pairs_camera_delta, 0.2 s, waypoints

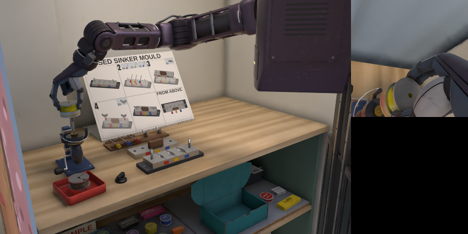R -283 -31 873, 3 95 31, -100 1 6, 37, tips 13 14 104, 20 64 105, 6 64 105, -9 36 47, -18 35 43. Base. Camera 422, -3 -95 -31

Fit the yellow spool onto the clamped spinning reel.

position x=+1 y=+1 z=+0 grip=-15 thumb thumb_x=+2 thumb_y=+22 thumb_z=-5 index index_x=-1 index_y=-12 index_z=-2 middle middle_x=+0 middle_y=-12 middle_z=-3 ring ring_x=+0 ring_y=-1 ring_z=-1 little little_x=+0 little_y=+0 little_z=+0 | base forward=+0 left=+0 turn_left=+0.0
